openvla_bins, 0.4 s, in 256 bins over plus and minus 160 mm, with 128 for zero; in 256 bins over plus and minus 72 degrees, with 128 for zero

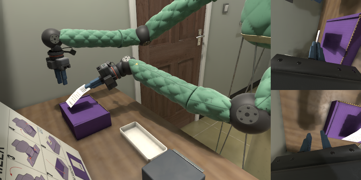R -363 -42 848, 4 91 41, 86 18 -47, 29. L -211 -13 760, -86 48 -13, 34 75 56, 0. Base. Camera 451, -6 -91 -42

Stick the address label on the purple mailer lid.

128 128 127 128 128 128 66 125 129 131 128 128 128 0 128 128 128
